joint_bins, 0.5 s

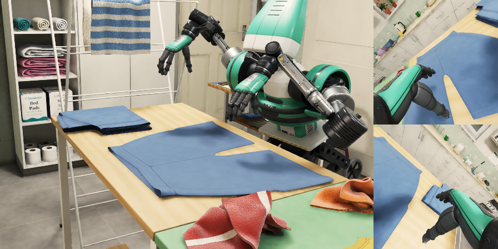R joints 21 122 35 125 110 -72 51, 458 -218 215, 0 0 -100, 100 0 0, 96, tips 15 -12 123, 21 106 124, 4 106 125, -13 107 122, -28 104 102. L joints 92 49 -40 138 69 -115 69, 438 142 129, 0 0 -100, -100 0 0, 96, tips 15 12 123, 21 -106 124, 4 -106 125, -13 -107 122, -28 -104 102. Torso joints 103. Base. Camera 1333 1094 478, -55 -78 -29, -82 57 3

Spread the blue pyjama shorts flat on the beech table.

128 128 128 128 128 128 128 255 128 128 128 128 128 128 128 128 128 128 128 128 128 128 128 128 127 127 128 128 128 128 255 128 128 128 128 128 128 128 128 128 128 128 128 128 128 128 128 133 158 75
